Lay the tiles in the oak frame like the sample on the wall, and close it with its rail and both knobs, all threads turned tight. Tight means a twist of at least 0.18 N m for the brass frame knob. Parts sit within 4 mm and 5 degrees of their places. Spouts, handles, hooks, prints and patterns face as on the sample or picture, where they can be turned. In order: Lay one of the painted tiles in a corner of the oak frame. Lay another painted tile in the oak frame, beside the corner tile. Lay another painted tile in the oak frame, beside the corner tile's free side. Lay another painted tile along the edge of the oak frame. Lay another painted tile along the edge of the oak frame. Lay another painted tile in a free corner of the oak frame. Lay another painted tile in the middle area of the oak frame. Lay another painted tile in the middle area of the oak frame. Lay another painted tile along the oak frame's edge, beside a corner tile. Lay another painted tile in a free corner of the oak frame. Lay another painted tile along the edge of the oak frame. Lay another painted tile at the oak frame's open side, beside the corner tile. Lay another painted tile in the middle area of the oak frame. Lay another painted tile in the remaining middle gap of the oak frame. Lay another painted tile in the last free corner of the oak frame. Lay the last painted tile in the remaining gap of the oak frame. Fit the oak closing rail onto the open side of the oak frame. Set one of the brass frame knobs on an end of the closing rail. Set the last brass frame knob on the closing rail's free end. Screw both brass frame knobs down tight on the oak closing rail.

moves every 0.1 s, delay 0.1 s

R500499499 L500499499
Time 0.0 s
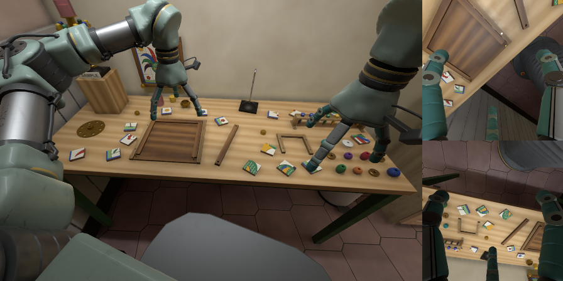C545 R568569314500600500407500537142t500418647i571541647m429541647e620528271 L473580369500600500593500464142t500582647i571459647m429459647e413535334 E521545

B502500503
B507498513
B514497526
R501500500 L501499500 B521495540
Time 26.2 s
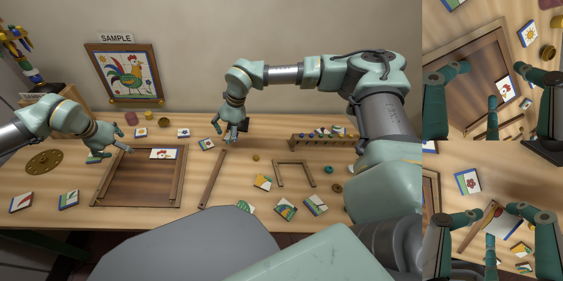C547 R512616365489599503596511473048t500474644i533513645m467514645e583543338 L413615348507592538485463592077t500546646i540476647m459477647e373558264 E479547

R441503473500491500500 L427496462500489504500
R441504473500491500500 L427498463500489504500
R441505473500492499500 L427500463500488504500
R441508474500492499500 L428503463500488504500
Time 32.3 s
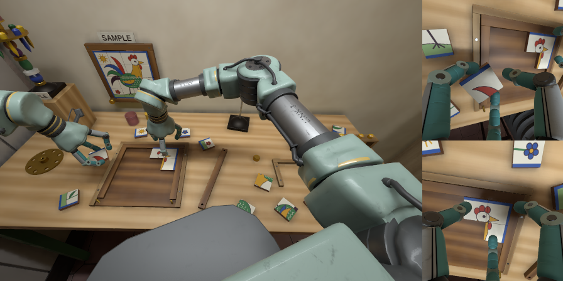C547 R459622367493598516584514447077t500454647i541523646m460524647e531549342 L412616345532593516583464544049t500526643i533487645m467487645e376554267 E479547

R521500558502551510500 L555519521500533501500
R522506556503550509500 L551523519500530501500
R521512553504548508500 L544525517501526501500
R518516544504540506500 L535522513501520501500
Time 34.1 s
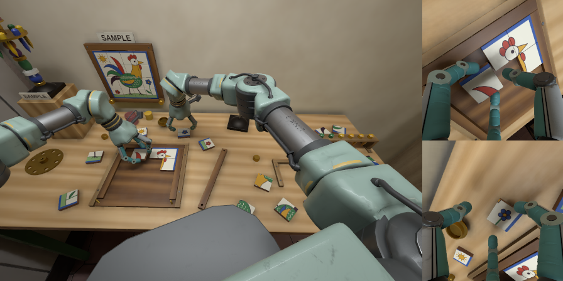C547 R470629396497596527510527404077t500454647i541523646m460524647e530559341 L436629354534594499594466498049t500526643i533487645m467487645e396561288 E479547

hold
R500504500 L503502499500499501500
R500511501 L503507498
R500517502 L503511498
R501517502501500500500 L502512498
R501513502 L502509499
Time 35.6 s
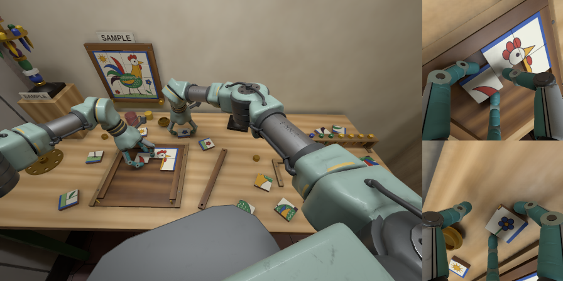C547 R470636398497596528510528404077t500454647i541523646m460524647e527564340 L437635354534594499594466499049t500526643i533487645m467487645e398564288 E479547

R501501498t500512500i490494500m510494500 L501494499501500501500t500517503i505493501m495493501
R501501499t500506500i496498500m505497500 L500492498503500501500t500518503i508492501m492492501
R501500499t500501499m503499499 L498492497506500501500i508491500m492491500
Rt500504498i492497498m508497498 L497493497510500500500i505494500m495494500
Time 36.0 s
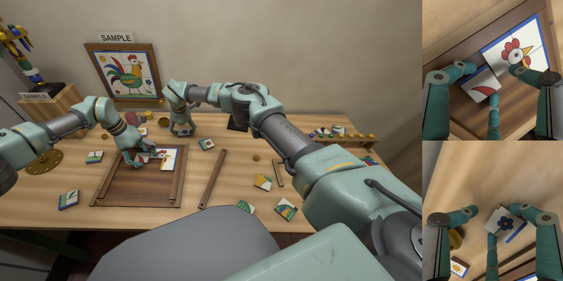C547 R469637398497596527510528404058t500466647i534519647m467518647e527564340 L437634354533594501594467498069t500543647i538481646m462481646e396563287 E479547

R501499499t500508497i487493496m514493496 L496495498511500500500i501497500m499497500
Rt500510497i484492495m517492495 L497495501510500499500
Rm516493495 L499496508
L502497514
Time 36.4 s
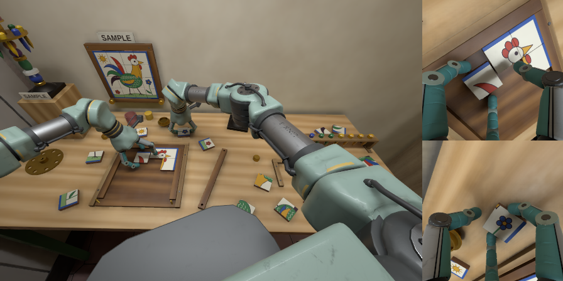C547 R470637398497596527510528404049t500474644i534515646m468514646e527564340 L436632355533594512594467495077t500546647i540477646m460477646e391564283 E479547

L504498517501500500500
Rt500491503i495501501m503502501 L505498515
Ri494502501m503503501 L504498511
R501497498i493502501m504503501 L502498507
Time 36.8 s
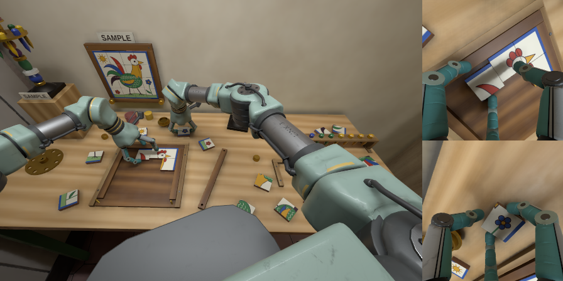C547 R470637398497596528510528404051t500472645i534515646m467513646e527564340 L437632360534593513594467494077t500546647i540477646m459477646e395564286 E479547

R501492498i492502500m506503500
R500485496500499500500i491502500m508503500 L501496500
R499476490500494500500i490501499m509502499 L501492497
R496469480499487500500i489499498m510501498 L501486495500499500500m503500500
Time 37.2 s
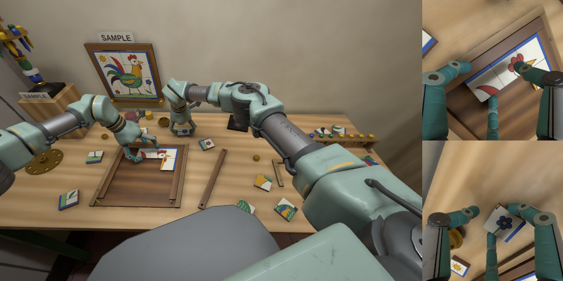C547 R470634398497596528511528405057t500467646i533518648m466518648e528562341 L437632362534593513594467494078t500546647i540477646m458477647e396563287 E479547

R494466469499480500500i488498498m511499498 L499482498500494500500
R492466460499474499500i488498497m512499497 L498479504499488499500m501500500
R491472452499471499500i487497497m513498497 L493481516499474496500
R490478447498468499500i486497496 L489484526498462494500
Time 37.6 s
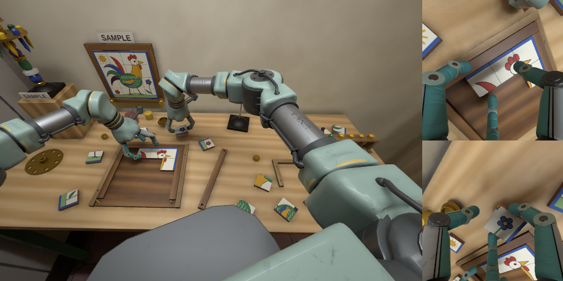C547 R467624387491596526533527410057t500467646i533519648m467519648e536553343 L436626362533593516594466502076t500546647i540477646m460476647e395560286 E479547

R490486444498467499500i485497496m514497496 L486490532499452492500
R489491442498466499500i485496496m515497496 L485493534499449492500
R489495441498466499500i484496496m516496495 L485495532501447492500
R490498440498465499500m517496495 L485497531502447492500
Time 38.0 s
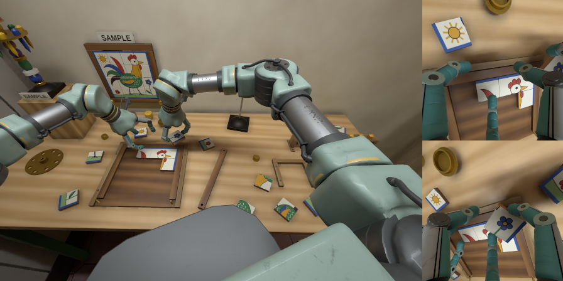C547 R463619369483597519566525429056t500467646i533518648m467519648e541550344 L432623374528591531576459550076t500546647i540477646m460476647e396561288 E479547

R490501440498466498500i483497495m518496495 L484499529504446492500
R491504441499466498500i482497495m518496495 L483501529505446493500
R490509441499467498500i481497495m519496495 L483505528506447494500
R492514444499469499500i480497494 L485509526506449495500
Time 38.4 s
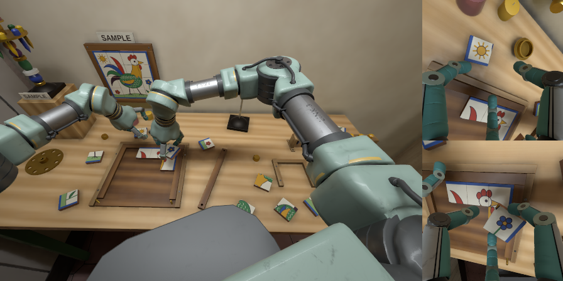C547 R459620348480597510589523461055t500467646i533517647m467517647e540549344 L425623385511588547529452583076t500546647i540477646m460476647e400563290 E479547

R493519449499473499500m520496494 L487511521506457496500
R494520456499477499500i479497493m521496494 L491510515505467497500
R496518466499483499500i479497493m522496493 L494506508504481499500
R497514476500488499500i478497493m523496493 L498503503502491500500
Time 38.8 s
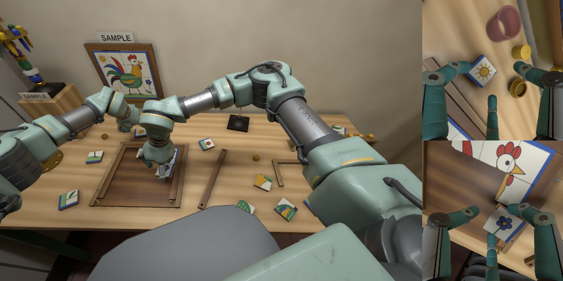C547 R456627331479598502597521490055t500467646i532517647m467517647e535553343 L420627393490584553485446583076t500546647i540477646m460476647e408565294 E479547

R499508486500494500500m524496493
Ri477496493m524496493
Ri476496493m525496493 L501498498
Rm526496492
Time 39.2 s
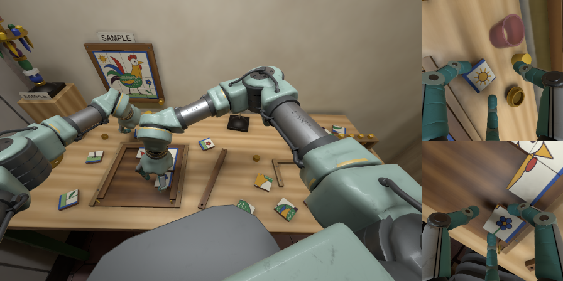C547 R456630327479598501598521498055t500467646i532517647m467517647e534555343 L420627394488584553482445582076t500546647i540477646m460476647e408566294 E479547

Ri475496492
Ri474496492m527495492
Rm528495492
R499500499t500501500i489498498m511498498 L500502500
R498503500500501502500t500505499i489496497m511496497 L499509502
R497507500t500510497i484493495m516493495 L499515505500501499500
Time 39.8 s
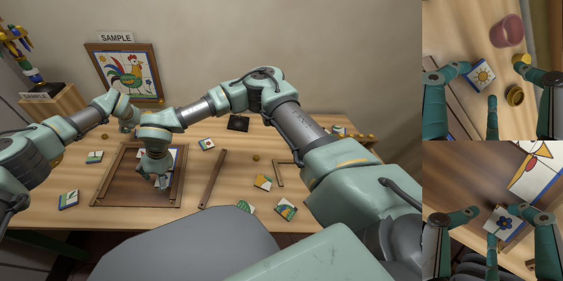C547 R456630327479598501598521498055t500468646i533517647m467517647e534555343 L420628394488584553482445582076t500546647i540477646m460476647e409566295 E479547

R498509500t500511497i481492494m519492494 L499518506
R499510499t500508497 L499515506
R500509498 L500512504
R501506499t500491503i495501500m505501500
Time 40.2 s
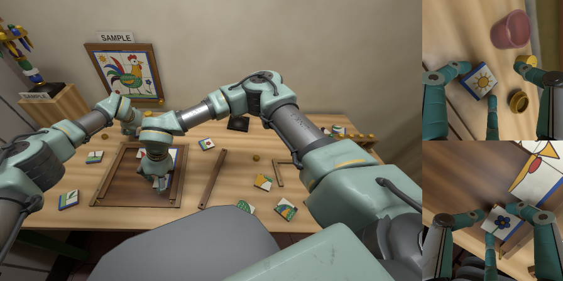C547 R455634327477597501597523497045t500479643i533512646m467512646e534558342 L419634396489584553482446582076t500546647i540477646m460476647e414571296 E479547

R501504499m506502500 L501501500
Ri494502500m507502500 L500499498
Ri492502499m509501499
Ri490502499m510501499
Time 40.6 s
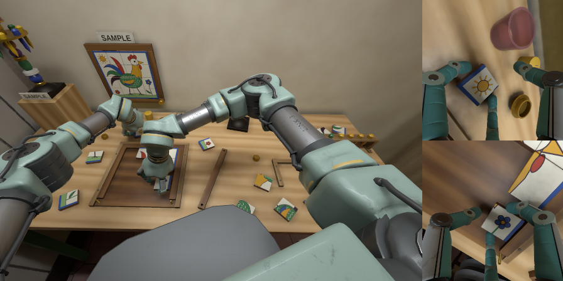C547 R455635327477597501597523497053t500469646i533514647m467514647e534559343 L419635397489584553482446582076t500546647i540477646m460477647e415571297 E479547

Ri489502499m511502499
Ri488502498m512502498 Lm499500500
Ri487502498m513502498
Rt500490500i495507498m505507498 L501500498t500491500i493504500m507504500
R502499499t500484500i501511498m499511498 L501501498t500488500i490506500m510506500
Ri502512498m498512498 L501502498t500488500i490506500m510506500
Rt500492500i503509498m497510498 L501501498t500497499i496502499m504502499
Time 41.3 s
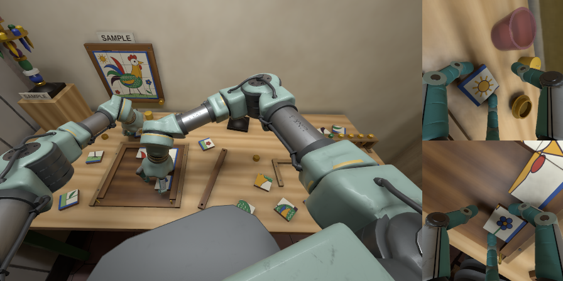C547 R455635327477597501597523497065t500458646i534521646m466521646e534559343 L419636397489584553482446582061t500538647i534481646m465481647e416571297 E479547

Ri503506499m497506499 Lt500496498i493503498m507503498
Ri503505500m497505500 Lt500493497i487505496m513506496
R500497499m496502500 L501494498t500491497i484507496m516507496
R500496499501500500500i502503501m496500501 L501486498500501501500i485506496
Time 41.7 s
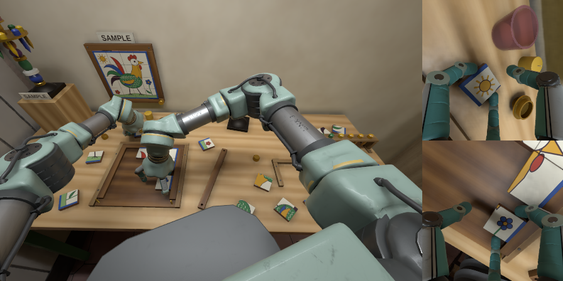C547 R455635327478597501597522497076t500454646i536528645m464528645e534559343 L419636397489584553482446582053t500531645i533484646m467484646e416572297 E479547

R499494498505500500500i503501501m496499501 L501476494500508501500
R498493497509500500500i503495501m498495501 L501470488499519500500t500499500
R496493496512500500500i502493501 L500468480499531500500
R495494498512500500500m500496500 L501471474499538499500
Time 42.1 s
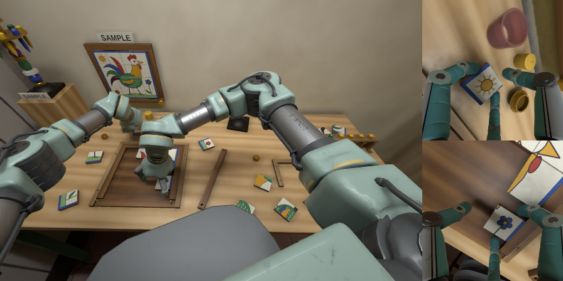C547 R455634327478597507597522498080t500454646i540528646m459527646e531556342 L419630395495584554492446584049t500526643i533487645m467487646e407567293 E479547

R496496504510500500500i500497500 L501476470499542500500
R499497512 L502482468498543500500
R502498516 L503488466498543500500
R504498518 L504493465498543500500
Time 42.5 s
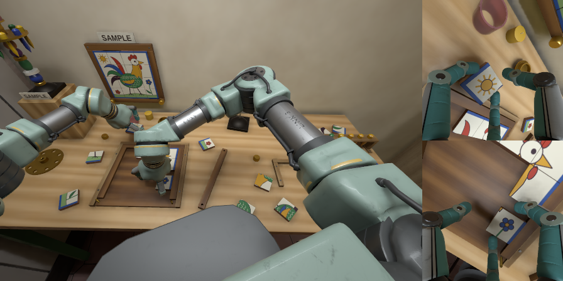C547 R454632329478596517597522501077t500454646i540524647m459524646e530554342 L420622386520585548533448579048t500526643i533487645m467487646e396564287 E479547

R504499514 L503496464499543501500
R503498509m501500501 L502498464499543501500
R502498505 L502500463499543501500
L501503462499543501500
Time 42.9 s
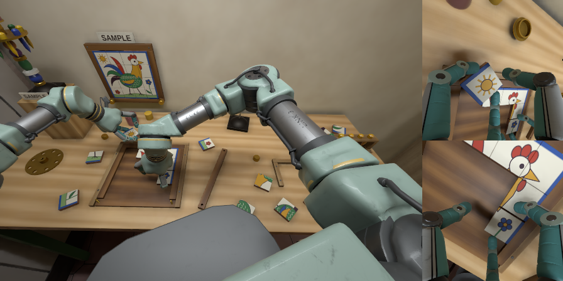C547 R454632334478596517597522501077t500454646i540523647m459523647e532554342 L421621373540586532567449554048t500526643i533487645m467487646e392564284 E479547

R501495499 L502508463500542502500
R501490496m502499500 L501512465500540502500
R504483496 L501514469500535501500
R509478500500501501500 L501513475500528501500
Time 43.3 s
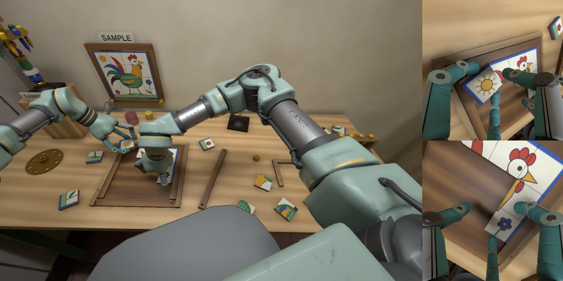C547 R454631334478596517597522501077t500454646i540523647m459523647e532552342 L422625361548587509585451517048t500526643i533487645m467487646e393564285 E479547

R523474507499503501500 L501510482500518501500
R540472515498505502500 L502505490500510501500
R557472520497507503500
R569475519497508504500
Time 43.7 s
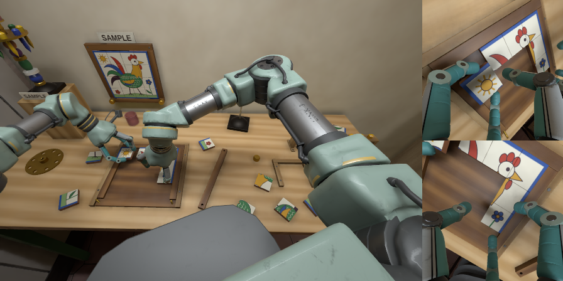C547 R463622337477596517597524497076t500454646i540523647m460523647e546546344 L422629355549587499587451498048t500526643i533487645m467487646e394564285 E479547

R575480513497509505500
R577486507497510505500 L501498498
R578492502497510505500
R578495499497510505500e587503472
